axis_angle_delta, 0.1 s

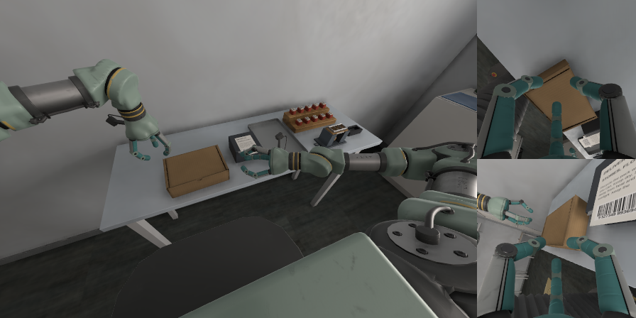R 443 -185 118, 56 78 -26, -18 -19 -97, 39, tips 0 -28 146, 24 14 147, -24 14 147. L 563 103 155, 7 0 -100, 100 1 7, 50, tips 0 33 147, 29 -16 147, -29 -16 147. Base. Head -20 48. Camera 99 -29 547, 62 -23 -75, -35 -94 0

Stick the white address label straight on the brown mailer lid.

right position: -0.7 -4.1 -1.3; rotation: 0.70 -0.66 -0.29 5.1; gripper: 4.0; thumb: 0.0 0.0 0.0; index: 0.0 0.0 0.0; middle: 0.0 0.0 0.0
left position: 0.0 0.0 0.0; gripper: 5.1; thumb: 0.0 0.0 0.0; index: 0.0 0.0 0.0; middle: 0.0 0.1 0.0
base: 0.0 0.0 0.0
